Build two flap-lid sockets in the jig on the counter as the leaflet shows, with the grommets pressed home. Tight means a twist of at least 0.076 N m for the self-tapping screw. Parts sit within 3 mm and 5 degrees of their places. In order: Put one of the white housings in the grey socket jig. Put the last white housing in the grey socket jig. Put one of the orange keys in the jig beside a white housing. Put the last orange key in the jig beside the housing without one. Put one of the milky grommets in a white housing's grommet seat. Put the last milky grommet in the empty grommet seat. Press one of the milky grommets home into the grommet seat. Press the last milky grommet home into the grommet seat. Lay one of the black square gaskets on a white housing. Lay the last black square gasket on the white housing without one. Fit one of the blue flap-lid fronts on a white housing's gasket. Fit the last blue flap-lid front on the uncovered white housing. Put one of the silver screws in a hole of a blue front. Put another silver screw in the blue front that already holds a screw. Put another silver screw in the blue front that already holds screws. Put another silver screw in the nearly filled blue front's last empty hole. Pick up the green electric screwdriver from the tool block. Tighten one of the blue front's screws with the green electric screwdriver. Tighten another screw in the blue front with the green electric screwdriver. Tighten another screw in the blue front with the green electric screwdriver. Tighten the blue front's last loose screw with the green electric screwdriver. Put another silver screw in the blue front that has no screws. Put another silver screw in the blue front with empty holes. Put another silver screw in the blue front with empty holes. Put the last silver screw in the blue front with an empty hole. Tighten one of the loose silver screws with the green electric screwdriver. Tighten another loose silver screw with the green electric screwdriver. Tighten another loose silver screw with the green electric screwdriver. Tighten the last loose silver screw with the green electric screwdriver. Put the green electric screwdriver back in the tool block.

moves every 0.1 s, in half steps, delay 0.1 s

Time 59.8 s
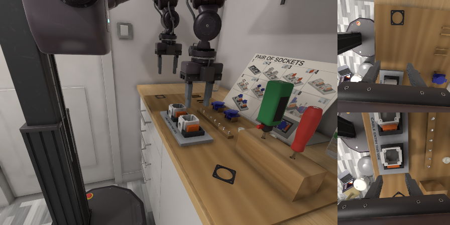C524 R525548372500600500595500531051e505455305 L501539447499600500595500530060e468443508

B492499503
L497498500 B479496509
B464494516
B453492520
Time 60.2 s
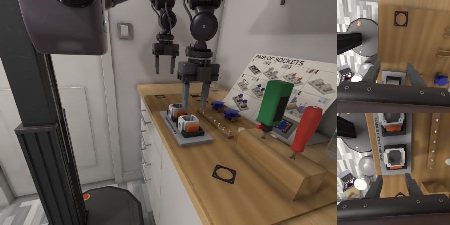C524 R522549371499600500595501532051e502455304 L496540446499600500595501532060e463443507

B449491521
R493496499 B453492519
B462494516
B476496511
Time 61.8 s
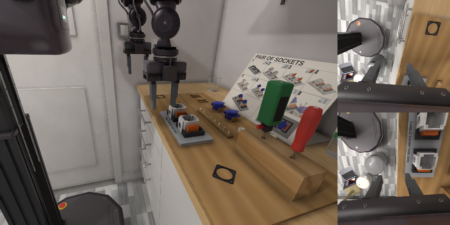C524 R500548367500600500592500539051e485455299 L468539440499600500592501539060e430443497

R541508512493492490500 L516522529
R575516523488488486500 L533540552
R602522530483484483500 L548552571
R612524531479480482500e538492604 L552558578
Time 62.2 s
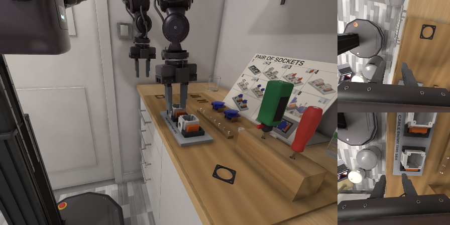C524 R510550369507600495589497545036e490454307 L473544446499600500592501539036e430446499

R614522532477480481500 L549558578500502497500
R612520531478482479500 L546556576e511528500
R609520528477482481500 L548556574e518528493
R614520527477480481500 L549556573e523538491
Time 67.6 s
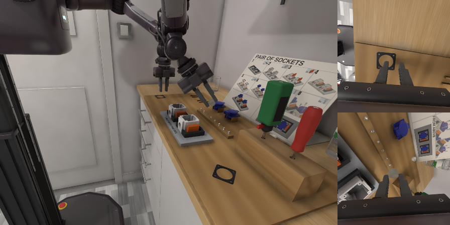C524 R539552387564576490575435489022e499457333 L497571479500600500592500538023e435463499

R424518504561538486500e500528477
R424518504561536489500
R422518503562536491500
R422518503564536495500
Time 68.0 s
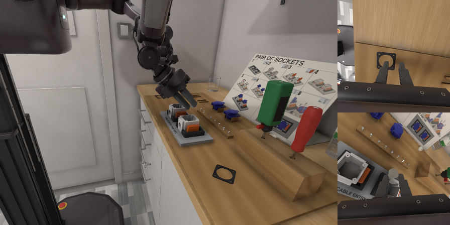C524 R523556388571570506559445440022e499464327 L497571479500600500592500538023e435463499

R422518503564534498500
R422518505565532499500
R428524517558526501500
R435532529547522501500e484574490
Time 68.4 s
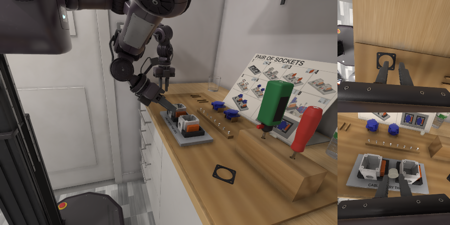C524 R506560389575563520539482410022e498479324 L497571479500600500592500538023e435463499

R450540543530514501500e493554524
R465546558513504501500e501542565
R485534553e507524562
R500516528
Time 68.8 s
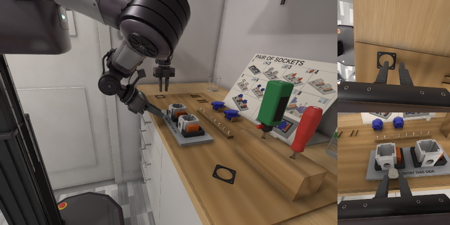C524 R497570399577559525531500405022e495495328 L497571479500600500592500538023e435463499

R503504508
R500498500
hold
hold
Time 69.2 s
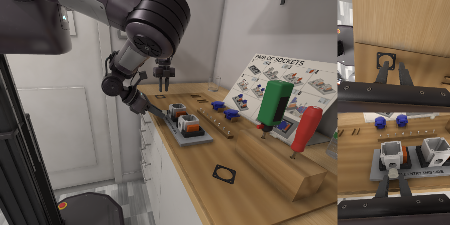C524 R498571402577559525531500405022e495496332 L497571479500600500592500538023e435463499

hold
hold
hold
R497500503
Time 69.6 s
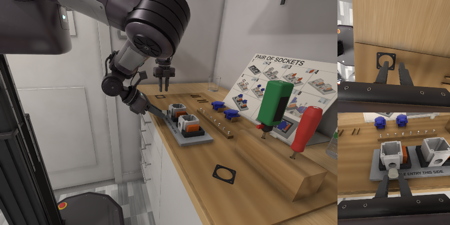C524 R498571402577559525531499405022e495496332 L497571480500600500592500538023e435463499

hold
hold
R506496503501500499500
R516496507503500497500
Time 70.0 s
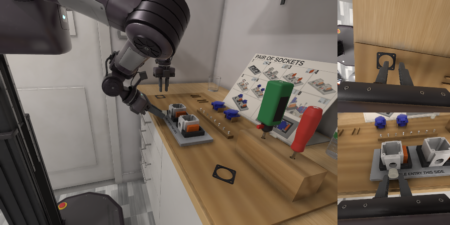C524 R499572402577559525531500405022e495496332 L497571479500600500592500538023e435463499

R517498505
R511498503
R509496503
R507498501
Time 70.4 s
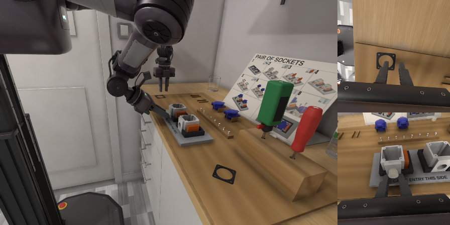C524 R503571404578558525531500405022e498490337 L497571480500600500592500538023e435463499

R504498501
R503498503
hold
hold
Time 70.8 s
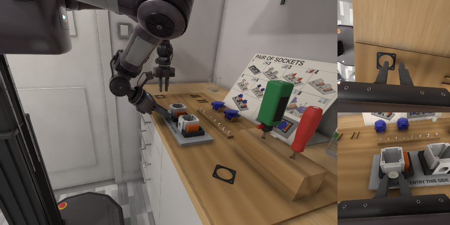C524 R504571404578558525531500405022e498487339 L497571479500600500592500538023e435463499

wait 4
R497496497
hold
hold
R497498500
R497498500501500499510
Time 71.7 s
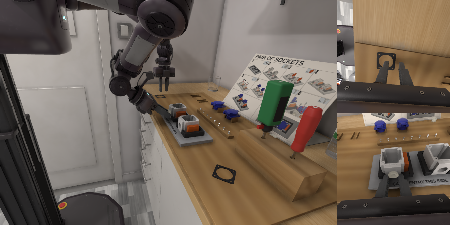C524 R504571404578558525531500405022e498487339 L497571479500600500592500538023e435463499

R497498500501500499507
hold
hold
hold
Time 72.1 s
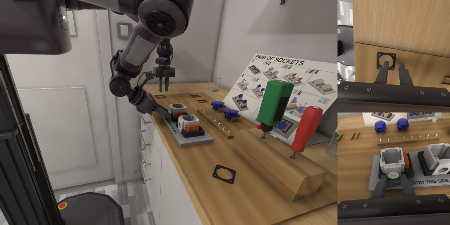C524 R504571404578557526531500405032e499487340 L497571479500600500592500538023e435463499

hold
hold
hold
R477486495
R464472488501502501507
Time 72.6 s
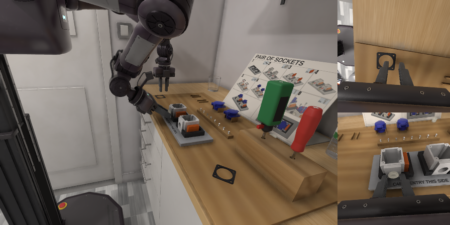C524 R504571404578557526531500405029e499487340 L497571480500600500592500538023e435463499

R476458482513512507500
R497446480526524511500
R524442481538538518500
R545442485546546522500
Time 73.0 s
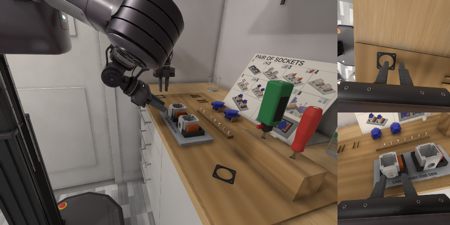C524 R501561400577560523517515403036e492499321 L497570479500600500592500538023e435463499

R552452489544544521500
R549464489541540518500e448530441
R554468491541542515500e440542453
R566476486545548516500e435560475
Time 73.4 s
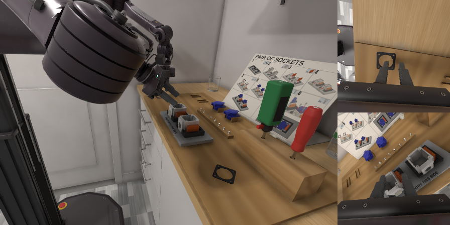C524 R513552397574565518480546414036e479507304 L497571479500600500592500538023e435463499

R576484482550552518500e439568502
R580490480550554518500e451566525
R583496480547556518500e464558540
R583500480547558515500e474548550
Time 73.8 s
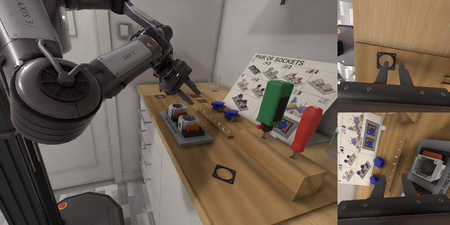C524 R530550393571569513444567451036e465522303 L497571479500600500592500538023e435463499

R580500480547560515500e485540555
R580498480545560513500e497530561
R582496482544560512500e511518561
R580496483544562509500
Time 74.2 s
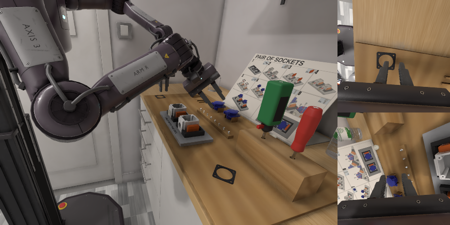C524 R549551388567574506426566507036e460532315 L497571479500600500592500538023e435463499

R580496483544562509500
R580498483543562508500
R580500483541564506500
R578504483541566504500
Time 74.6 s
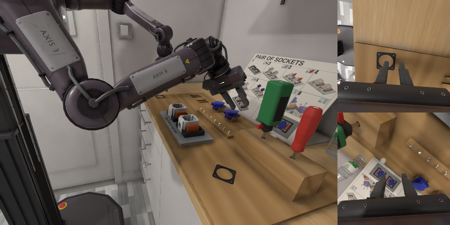C524 R568552383563578500438549561036e465533327 L497571479500600500592500538023e435463499

R576510485540566502500
R575516483538564504500
R572524486538564504500
R568530488538566501500
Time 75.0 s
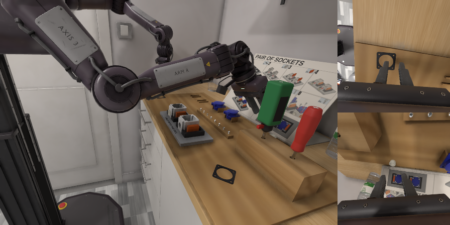C524 R583555379558581494472527592036e474528337 L497571479500600500592500538023e435463499

R559530488533560498500
R544524492524546498500
R525512497516528498500
R510500498507512498500
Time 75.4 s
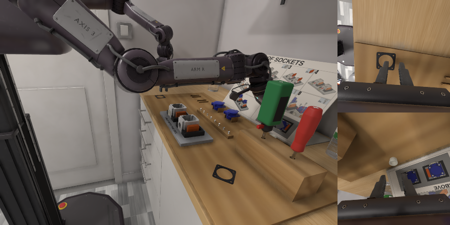C524 R597564376553584489517501598036e482520348 L497571479500600500592500538023e435463499

hold
R497494500
hold
hold
hold
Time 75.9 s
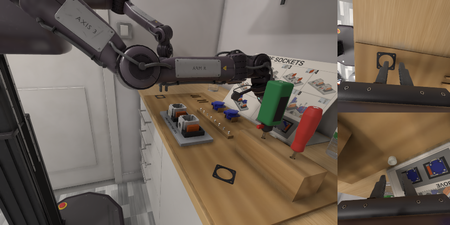C524 R598564376554584489520499598036e483518349 L497571479500600500592500538023e435463499

R497496500
R497494500
hold
hold
hold
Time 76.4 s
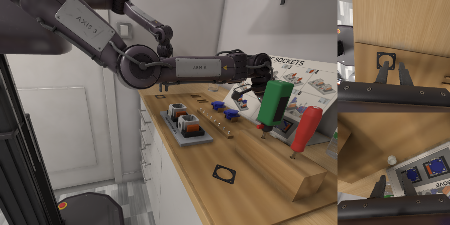C524 R598564376554584489520500598036e483518349 L497571479500600500592500538023e435463499

R497512497
R496526496500502500500
R494536497
R496536499500500500500
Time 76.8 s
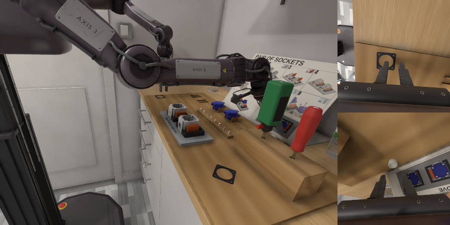C524 R598567376553584489521500598036e483518350 L497571479500600500592500538023e435463499

R497528500
R497516500
R494508500
hold
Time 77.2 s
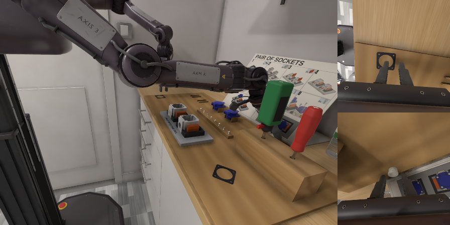C524 R598574376553584489521500598036e483517351 L497571479500600500592500538023e435463499

hold
R496496499500500500464
hold
hold
hold
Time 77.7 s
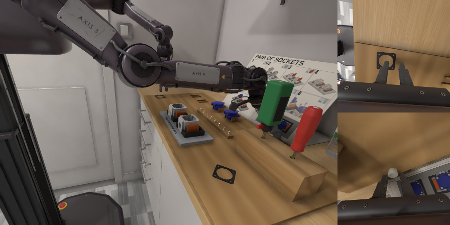C524 R598574376553584489521500598023e483517351 L497571479500600500592500538023e435463499

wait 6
R494498497
hold
hold
hold
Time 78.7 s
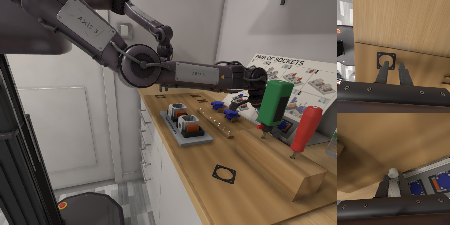C524 R598574376553584489521500598021e483518351 L497571479500600500592500538023e435463499

R496478499
R496454501497496500500
R495432511490480499500
R490418524482464499500
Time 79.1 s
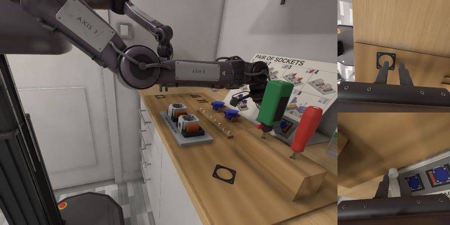C524 R597567377554584489517502598021e483518350 L497571479500600500592500538023e435463499

R486414534473452499500
R482420538467442499500
R474436530466442498500
R465454519467444496500
